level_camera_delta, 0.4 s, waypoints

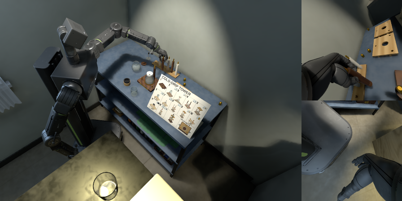R -553 1512 557, -61 78 15, 78 62 -8, 81, tips 13 -10 103, 18 89 104, 3 90 105, -11 90 102, -24 88 86. L 150 989 1241, 11 99 0, -99 10 4, 12, tips 12 -25 105, 21 -49 106, 5 -52 105, -8 -35 48, -18 -34 43. Base. Camera 1952, 3 78 63, 100 -4 0

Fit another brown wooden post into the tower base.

R500500500t500500500r500500500 L477496392500484500488t501487497i498507498m500506498r500500500l500500500
